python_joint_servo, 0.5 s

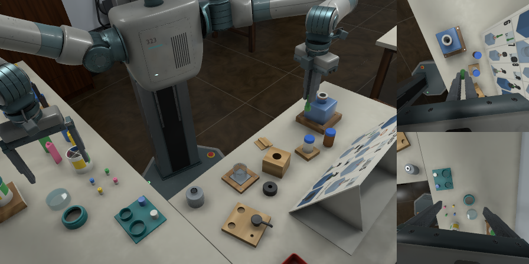R joints -8 125 8 119 120 -73 29, 438 -454 259, 0 0 -100, 0 -100 0, 128. L joints 98 62 -85 121 -81 98 -25, 498 327 191, 0 0 -100, 100 9 0, 11. Torso joints 647. Base. Camera 1116 -310 833, -70 26 -67, 44 89 -11
right.servo_j([-0.136, 2.176, 0.134, 2.079, 2.100, -1.267, 0.510])
right.gripper.move(0.128)
left.servo_j([1.712, 1.075, -1.487, 2.110, -1.409, 1.707, -0.436])
left.gripper.move(0.011)
torso.move(0.647)
base.move(0.000, 0.000, 0.000)

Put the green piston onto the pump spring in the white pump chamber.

right.servo_j([-0.141, 2.177, 0.134, 2.079, 2.098, -1.264, 0.511])
left.servo_j([1.720, 1.354, -1.483, 2.130, -1.420, 1.751, -0.694])
left.gripper.move(0.009)
torso.move(0.648)
